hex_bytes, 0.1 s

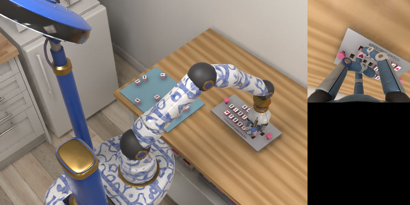R 364 1448 1048, 1 100 -4, -59 4 81, 29, tips 0 29 102, 17 9 151, -17 10 151. Base. Camera 1513, -3 76 65, 100 5 0

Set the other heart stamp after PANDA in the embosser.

800800800800800800E73800800800800800800800800800800800800
